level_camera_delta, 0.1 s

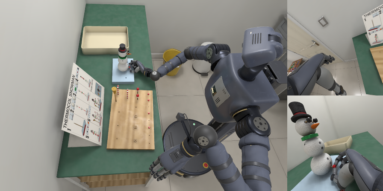R -34 1050 924, -89 44 5, -10 -30 95, 1, tips 17 34 106, 19 56 108, 7 44 66, -10 42 58, -22 41 53. L 139 740 170, 0 100 0, 88 0 48, 96, tips 15 12 123, 21 -106 124, 4 -106 125, -13 -107 122, -28 -104 102. Base. Camera 1090, 6 84 54, 100 -7 0

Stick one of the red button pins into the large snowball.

R499501500500500500499t500502499i500495498m500500501r500500501l501500501 L500500500
